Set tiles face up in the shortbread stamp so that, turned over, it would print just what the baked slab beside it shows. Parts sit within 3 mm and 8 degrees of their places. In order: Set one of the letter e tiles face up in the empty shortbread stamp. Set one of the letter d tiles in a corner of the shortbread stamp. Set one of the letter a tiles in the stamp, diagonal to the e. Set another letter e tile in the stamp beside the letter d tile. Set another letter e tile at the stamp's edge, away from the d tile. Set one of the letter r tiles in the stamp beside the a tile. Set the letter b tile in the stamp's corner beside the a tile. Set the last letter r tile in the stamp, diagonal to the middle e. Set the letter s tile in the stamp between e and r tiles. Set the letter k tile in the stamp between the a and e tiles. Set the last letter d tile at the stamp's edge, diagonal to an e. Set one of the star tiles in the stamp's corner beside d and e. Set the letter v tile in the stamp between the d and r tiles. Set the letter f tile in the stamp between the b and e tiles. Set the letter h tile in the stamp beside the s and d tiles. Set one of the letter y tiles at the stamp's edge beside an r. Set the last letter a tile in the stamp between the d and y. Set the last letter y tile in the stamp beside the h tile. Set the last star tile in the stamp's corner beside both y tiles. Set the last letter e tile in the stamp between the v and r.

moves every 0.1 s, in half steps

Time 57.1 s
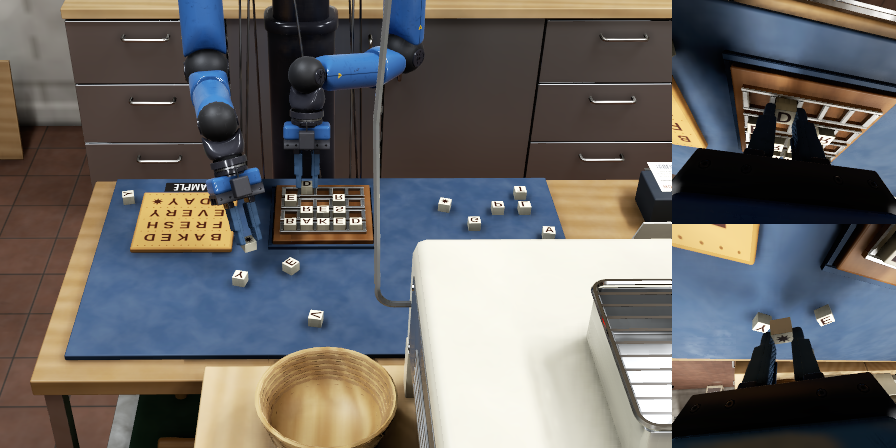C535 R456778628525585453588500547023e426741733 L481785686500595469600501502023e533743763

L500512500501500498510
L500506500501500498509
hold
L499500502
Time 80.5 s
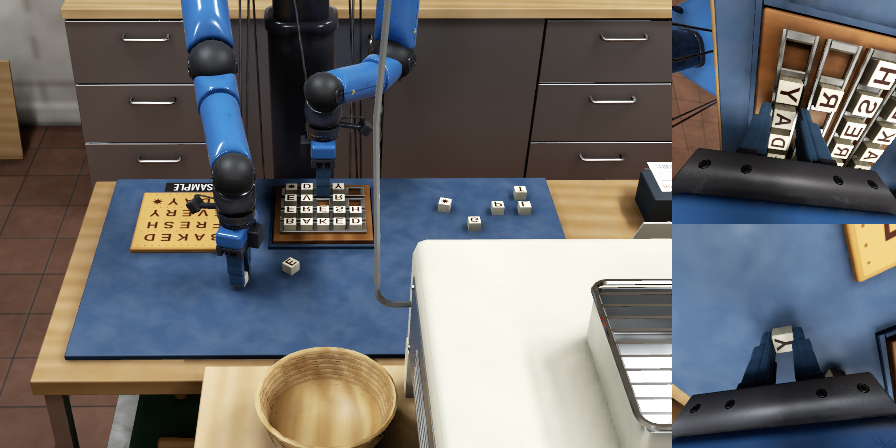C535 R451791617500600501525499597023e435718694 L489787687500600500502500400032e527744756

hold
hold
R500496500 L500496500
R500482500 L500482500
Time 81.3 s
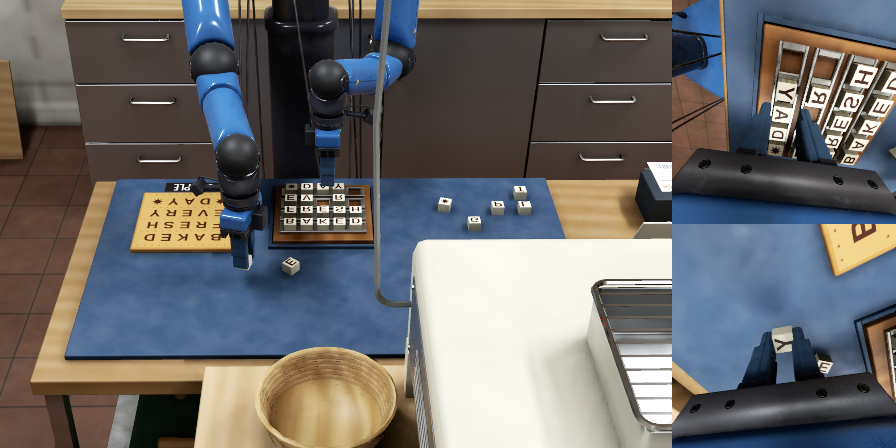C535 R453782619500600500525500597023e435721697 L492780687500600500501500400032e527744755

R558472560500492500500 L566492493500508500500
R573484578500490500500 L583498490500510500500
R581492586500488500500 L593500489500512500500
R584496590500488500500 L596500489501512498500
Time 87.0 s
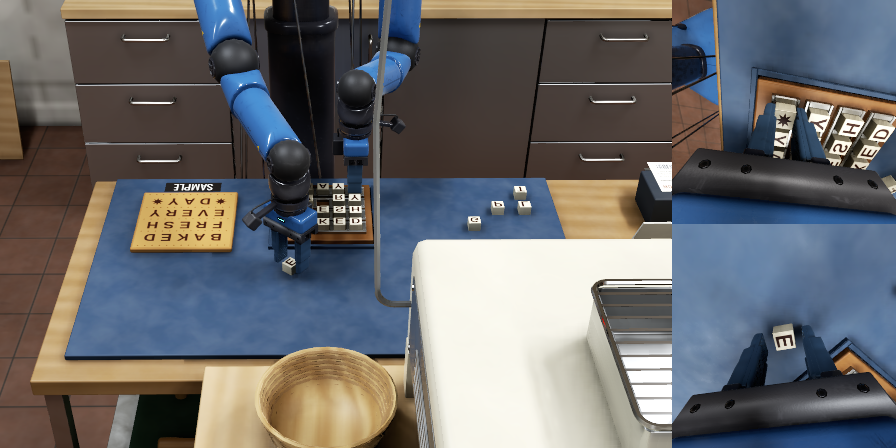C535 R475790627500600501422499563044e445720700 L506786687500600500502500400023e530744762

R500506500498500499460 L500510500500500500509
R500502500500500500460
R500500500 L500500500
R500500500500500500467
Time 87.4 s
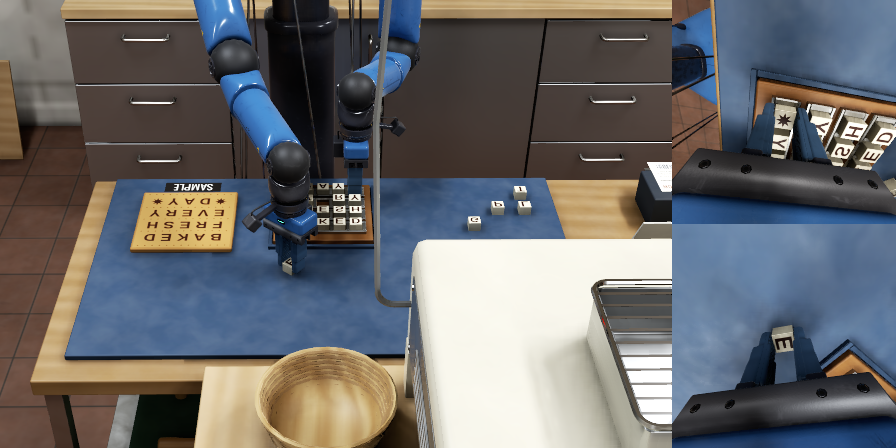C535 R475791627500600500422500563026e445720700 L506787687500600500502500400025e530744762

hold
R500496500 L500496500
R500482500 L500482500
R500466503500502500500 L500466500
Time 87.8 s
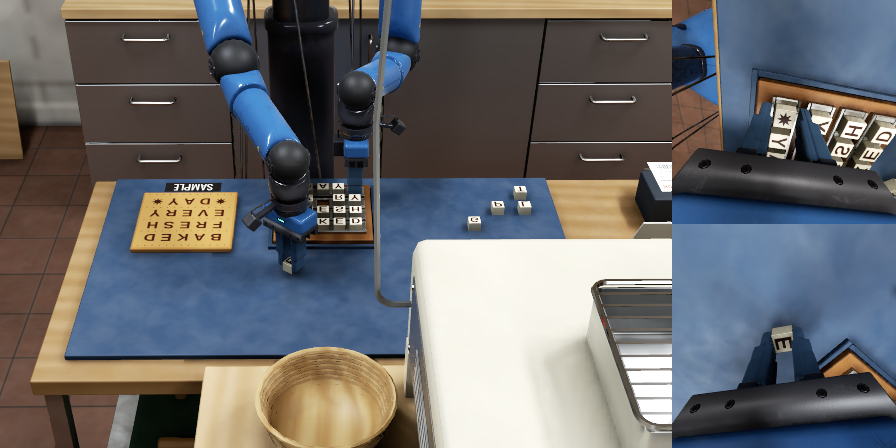C535 R475790627500600500422500563023e445721700 L506786687500600500502500400032e530744762

R502458514500506500500 L502462504500490503500
R508456527500514500500 L508464510501478506512
R517462553500526500500 L516470519499458509500
R524470578502538501500 L523474523495438514500
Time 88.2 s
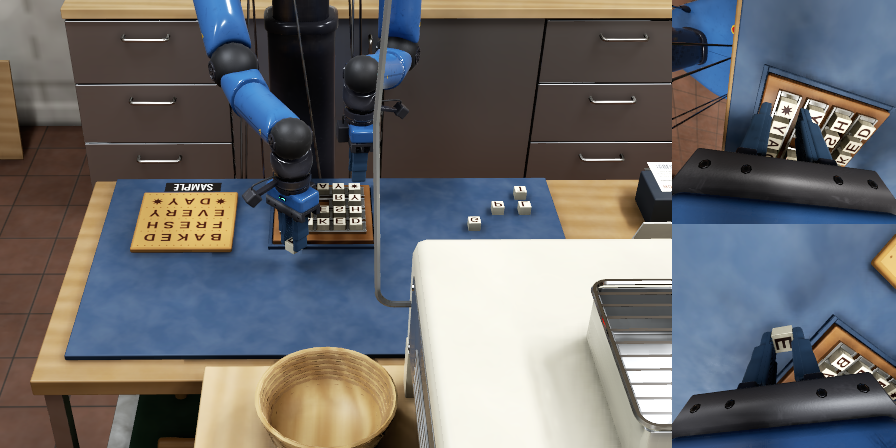C535 R477780633501600500430501571023e444725706 L508778689496600499520500402032e530744763

R529482595502548501500 L528476529492422519500
R532492608502554501500 L533476533489412519500
R535500614502556501500 L534480531486408517500
R534504612500556500500 L535484530484408516500
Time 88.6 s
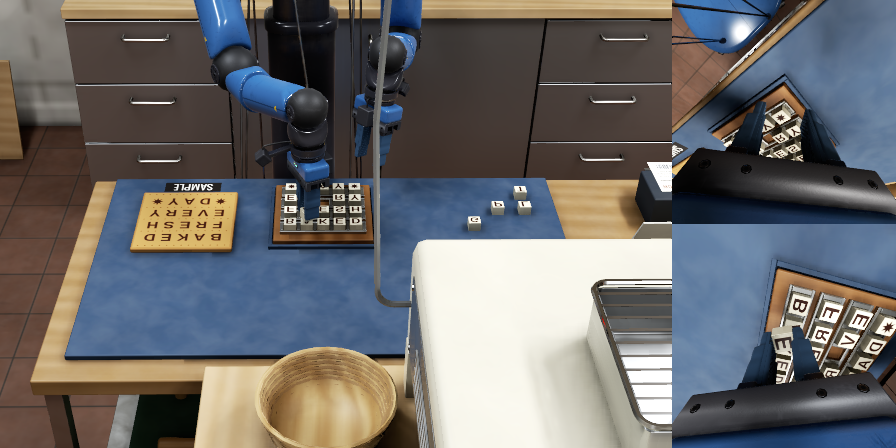C535 R484778656500600500462500593023e442735722 L514773696487598484575500434044e532741780

R530508601501552498500 L535490527485416511500
R525510586503544500500 L531494522485430507500
R519508560502532501500 L521496515488450504500
R514506536500520500500 L513498509492470501500
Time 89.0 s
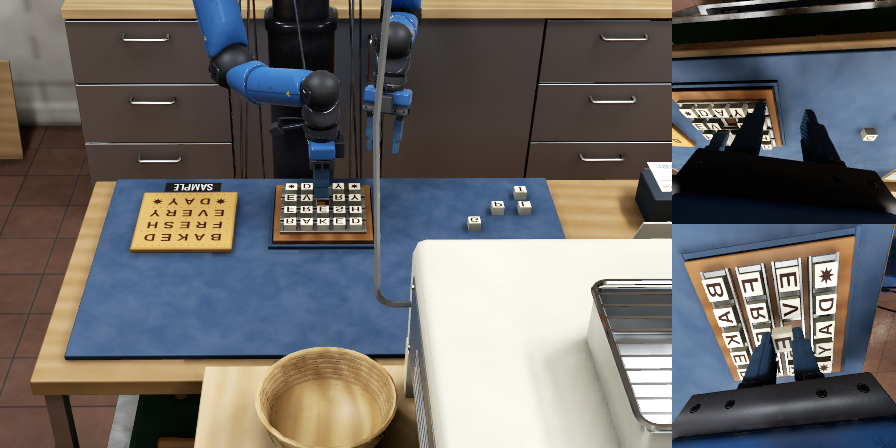C535 R489779674499600500494500600023e440739734 L521771701493595468598501481044e533736796

R506504516 L508500503497486500500
hold
hold
hold
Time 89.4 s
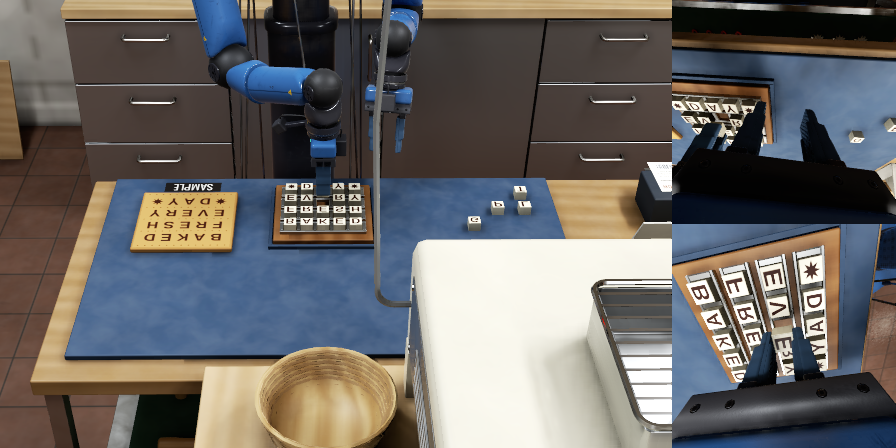C535 R489780676500600500498500600023e439740736 L522771701495594466599501487044e534735798

hold
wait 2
L499500502
hold
hold
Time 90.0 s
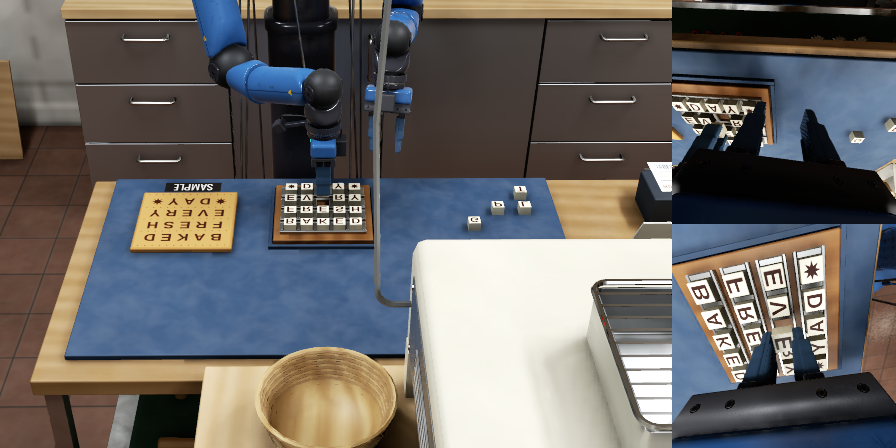C535 R489780676500600500498500600023e439740735 L522771702495594467599501487044e534735798

hold
R500514500
R499528502
R499528502
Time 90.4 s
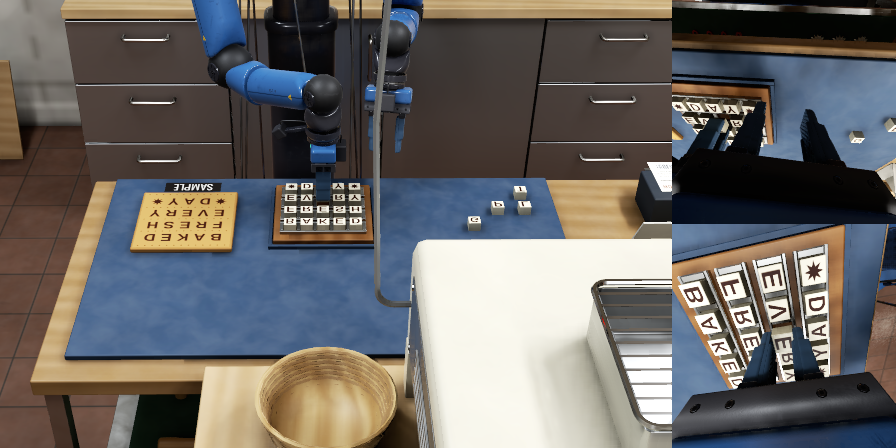C535 R489784676500600500498500600023e439740736 L522771702495594467599501487044e534735798

R500522500
R499516502
R500512500500500500510
R500506500500500500509
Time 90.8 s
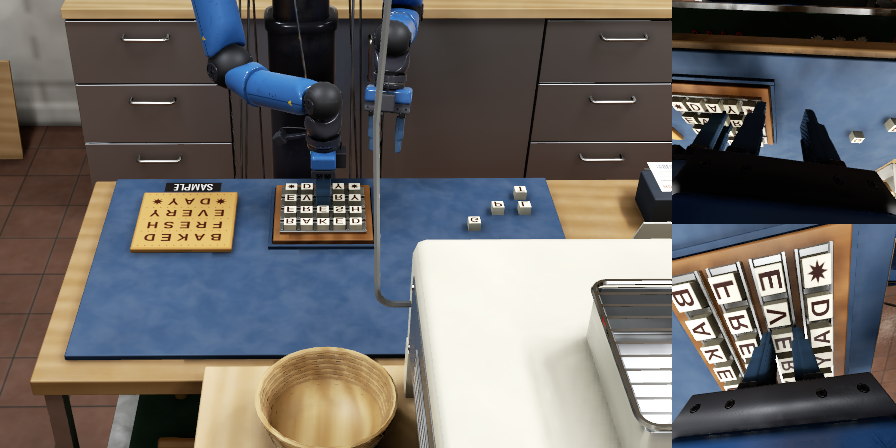C535 R490787676500600500498500600023e438740737 L522771702495594467599501487044e534735798

hold
hold
R500498500 L500498500500500500540
R500482500 L500498500500500500540
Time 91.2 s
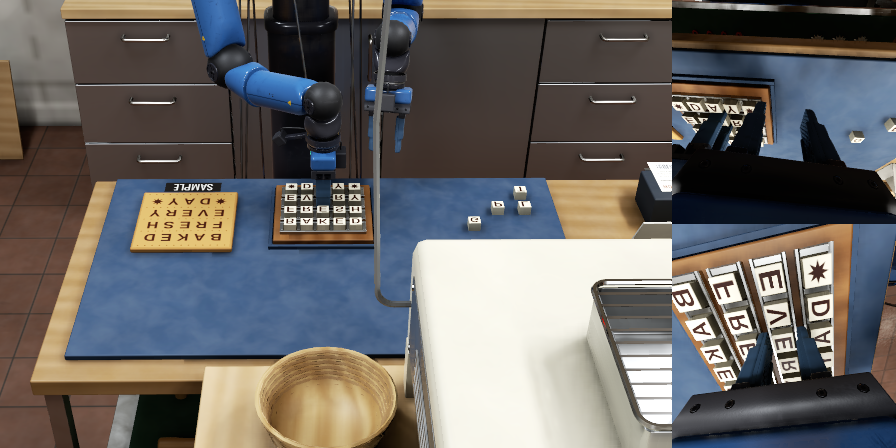C535 R489786676500600500498500600032e438740737 L522771702495594467599501487044e534735798

R497466500 L500500500498500499540
R488460506501500496500 L500500500498500499540
R476462513501500491540 L499500502500500500532
R452466523500500483540
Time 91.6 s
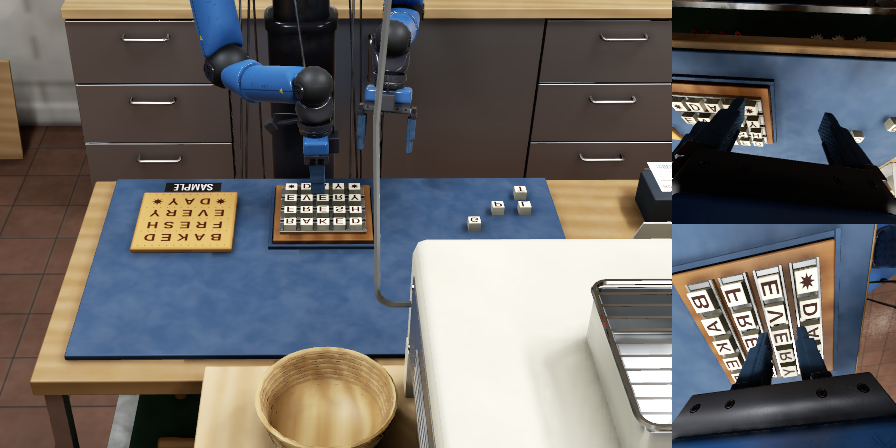C535 R487779678503600500498500600032e436741738 L522771702495594466599500487091e534734799

R431468532501500474540
R413472541501500467540
R404474547501500464540
R410480545500500468527
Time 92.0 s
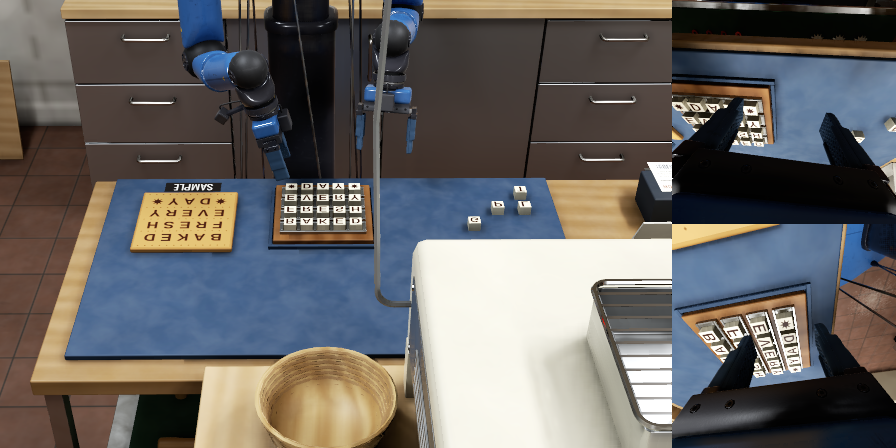C535 R466772687530596501498500600072e422744754 L521771702495594466599500487094e534734799

R425488538499500473500
R447496527501500481500 L503500500
R468498514501500488500
R485500507
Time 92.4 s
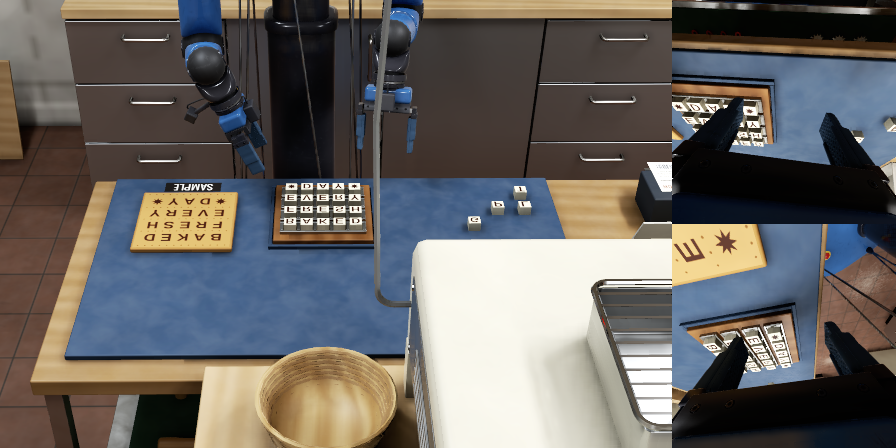C535 R456771692542591501498500600094e420743766 L522771702495594466599500487094e534734799

R494500501501500498500
hold
R500500500
hold
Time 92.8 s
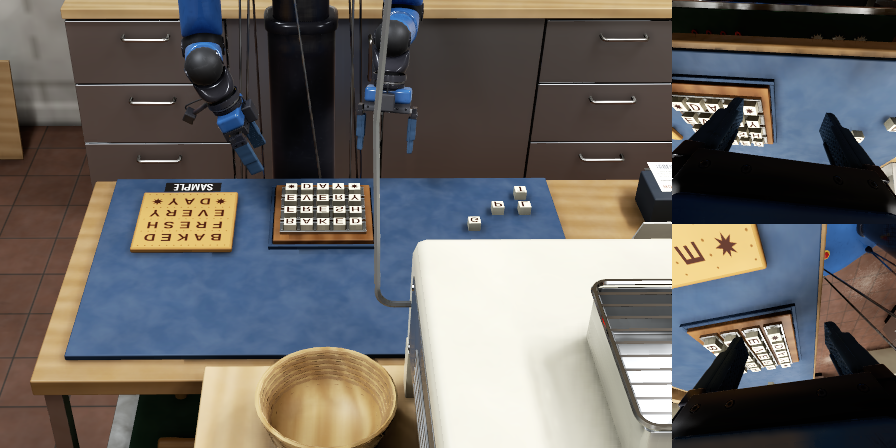C535 R456771692542591501498500600094e420743766 L522771702495594466599500487094e534734799

hold
hold
hold
hold
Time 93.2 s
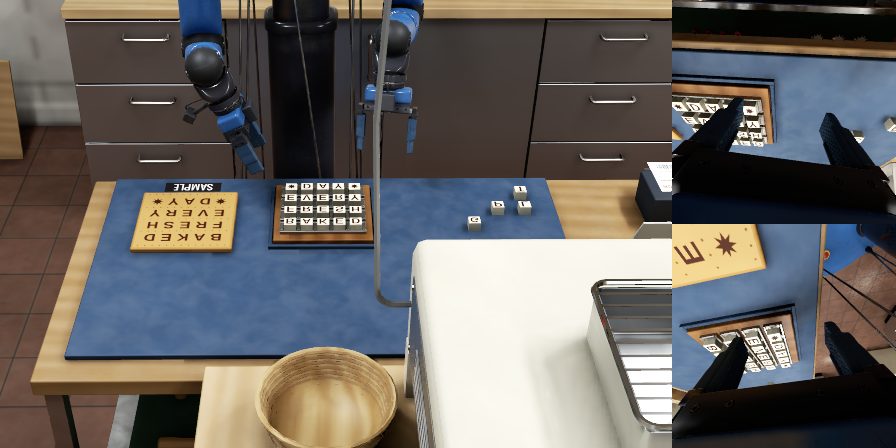C535 R456771692542591501498500600094e420743766 L522771702495594466599500487094e534734799

hold
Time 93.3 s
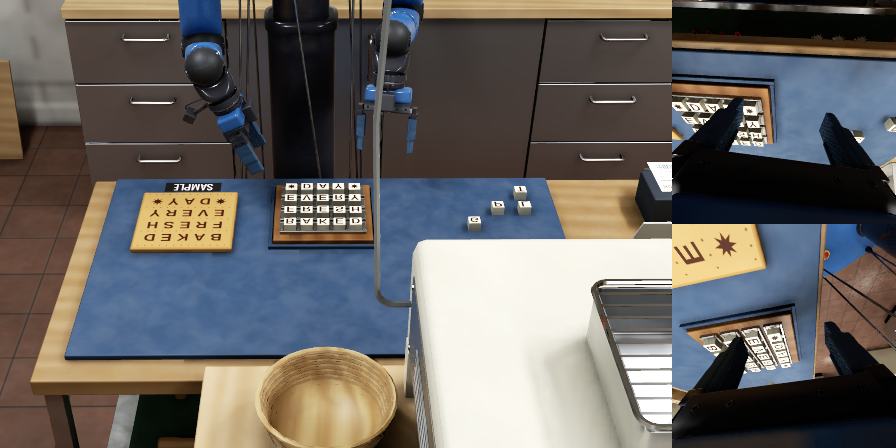C535 R456771692542591501498500600094e420743766 L522771702495594466599500487094e534734799

hold
hold
hold
hold
hold
hold
R500500500
done
